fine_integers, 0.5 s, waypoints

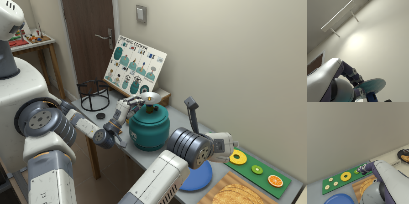R 422 -483 339, 45 54 -71, 77 -64 0, 96, tips 15 -12 123, 24 104 125, 6 106 126, -10 40 66, -21 39 60. L 491 -88 252, 100 0 -2, -2 -5 -100, 1, tips 14 -39 125, 24 -55 126, 6 -55 126, -10 -42 58, -22 -41 52. Base. Camera -55 -733 820, 58 60 -56, 73 -69 2
42197,-48302,33895,-23949,-11209,-9875,9600,1468,-1189,12288,2357,10386,12495,594,10612,12553,-960,3991,6607,-2103,3889,5989,49128,-8785,25153,-12593,11997,-12392,107,1447,-3896,12492,2375,-5473,12612,643,-5533,12570,-1010,-4180,5759,-2176,-4147,5201,0,0,0

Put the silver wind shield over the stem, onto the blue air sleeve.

42196,-48298,33898,-23950,-11212,-9880,9600,1471,-1198,12285,2375,10555,12429,637,10687,12585,-964,3982,6598,-2080,3885,5993,49129,-8778,25161,-12590,11993,-12391,2320,1489,-2777,12476,2363,-6595,12542,642,-6573,12540,-1009,-4128,6181,-2079,-3883,5573,1,14,-1
